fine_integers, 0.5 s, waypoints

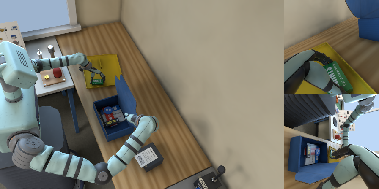R 543 -117 274, 34 32 -88, -70 72 0, 81, tips 13 -10 103, 18 89 104, 3 90 105. L 444 389 18, -1 -47 -88, -99 11 -5, 77, tips 13 8 104, 18 -82 105, 4 -82 105. Base. Camera 258 -706 1376, 27 54 -80, 95 -30 12
54266,-11698,27450,-10061,24821,2477,8060,1269,-1048,10326,1780,8907,10424,341,8967,10526,44403,38874,1848,18343,-20663,5089,7700,1286,771,10415,1770,-8162,10535,367,-8215,10513,0,0,0

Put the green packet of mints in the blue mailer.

54272,-11694,27454,-10062,24819,2474,8060,1258,-1031,10331,1784,8896,10429,337,8961,10529,44424,38488,5447,18255,-20740,5076,6201,1281,-524,10690,1759,-7231,10635,338,-7637,10514,2,58,9
